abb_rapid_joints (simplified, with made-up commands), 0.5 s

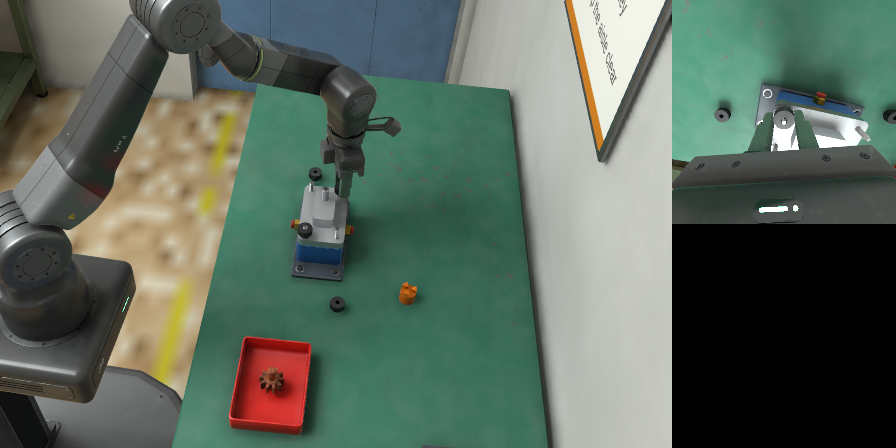R joints -44 50 72 -1 58 23, 526 354 102, 1 0 -100, 37 -93 0, 27. Torso joints 513. Base. Camera 591 -696 1175, -4 66 -75, 99 14 6
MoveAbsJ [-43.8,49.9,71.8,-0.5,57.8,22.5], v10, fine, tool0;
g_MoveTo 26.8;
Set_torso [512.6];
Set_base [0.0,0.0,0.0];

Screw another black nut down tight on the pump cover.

MoveAbsJ [-43.8,49.9,71.8,-0.5,58.0,23.4], v10, fine, tool0;
g_MoveTo 39.8;
